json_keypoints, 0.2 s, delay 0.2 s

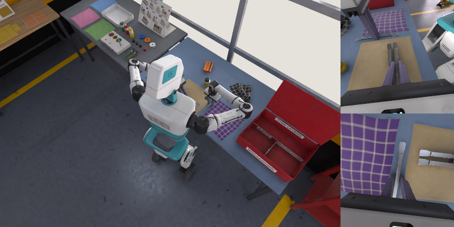R 414 -153 12, 0 0 -100, 27 96 0, 25. L 364 45 19, -16 -68 -72, -97 23 0, 13. Base. Camera -461 -442 1489, 37 32 -87, 53 -84 -8
{"right": {"points": [413.9, -152.6, 132.0, 408.2, -174.0, 12.0, 420.0, -131.1, 12.0]}, "left": {"points": [383.1, 126.3, 104.7, 348.2, 48.6, 18.6, 380.7, 41.1, 18.6]}, "base": [0.0, 0.0, 0.000]}

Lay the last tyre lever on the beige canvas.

{"right": {"points": [413.8, -152.7, 132.0, 411.5, -162.2, 12.0, 416.8, -142.9, 12.0]}, "left": {"points": [383.0, 126.1, 104.9, 340.8, 50.0, 18.7, 387.9, 39.1, 18.9]}}
